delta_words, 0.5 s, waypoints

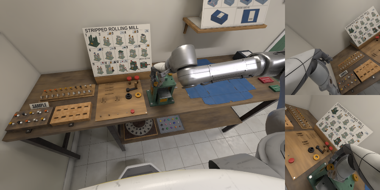R 77 429 424, 1 100 -1, -51 2 86, 15, tips 16 34 134, 26 68 136, 6 65 134, -11 46 60. L -569 159 219, 0 100 0, 16 0 -99, 104, tips 9 10 133, 25 -112 135, 6 -113 135, -11 -113 131. Base. Head -9 51. Camera 605, 0 78 62, 100 0 0

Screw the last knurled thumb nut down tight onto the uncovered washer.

R left 2 near 1 cw 1 open 1t500499499i500501500m500501500r500500500 L left 1 tipaway 0 B500500500 E502499
